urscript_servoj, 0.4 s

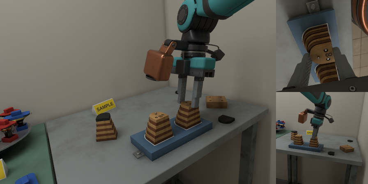R joints -14 -9 116 11 75 -105, 523 160 92, -8 17 -98, -90 -43 0, 40. Camera 93 328 263, 96 -7 -28, -10 -99 -11
servoj([-0.2492, -0.1486, 2.0244, 0.1929, 1.3036, -1.8252])
rq_move(163)

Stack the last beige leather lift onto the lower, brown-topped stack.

servoj([-0.2496, -0.1488, 2.0247, 0.1928, 1.3046, -1.8247])
rq_move(133)
